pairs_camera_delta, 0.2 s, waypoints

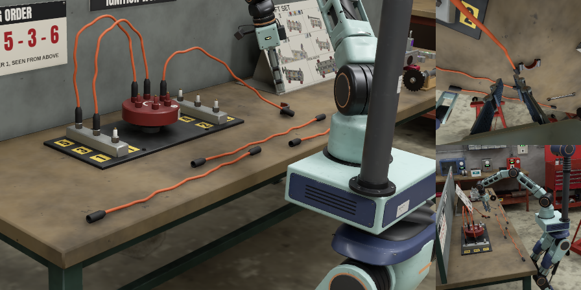R 180 -180 2092, 25 89 37, 3 -39 92, 31. Base. Camera 659, 5 -94 -35

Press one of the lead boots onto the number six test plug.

position x=-4 y=+13 z=+28 rotation rx=-1.6 ry=-3.3 rz=-5.1 | base forward=+0 left=+0 turn_left=+0.0
